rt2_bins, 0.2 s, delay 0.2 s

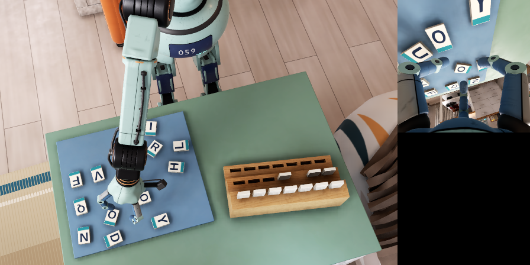R 574 -314 61, 20 -23 -95, 75 -59 30, 58, tips 0 -38 141, 32 19 140, -30 17 138. Base. Camera 939 -200 1291, -39 10 -91, 26 97 0

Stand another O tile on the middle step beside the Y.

0 121 143 127 120 146 145 168 128 126 127 127 127 123 129 127 124 128 128 128
